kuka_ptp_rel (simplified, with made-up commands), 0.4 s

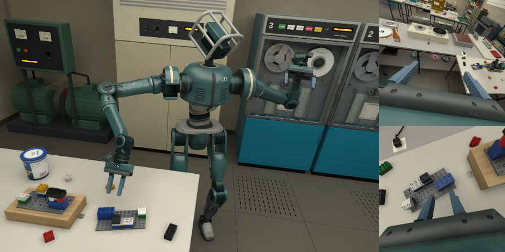R joints 72 78 -99 99 -135 44 67, 495 -489 96, 53 -22 -82, -39 -92 0, 36. L joints 3 68 63 129 -74 90 10, 330 356 513, 80 -42 -43, -46 -89 3, 110. Torso joints 453. Base. Camera 1333 -388 818, -87 20 -44, 19 98 7

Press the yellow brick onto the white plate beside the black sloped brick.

R: PTP_REL {A1 -4.97, A2 8.52, A3 0.36, A4 12.89, A5 -7.57, A6 9.96, A7 20.71}
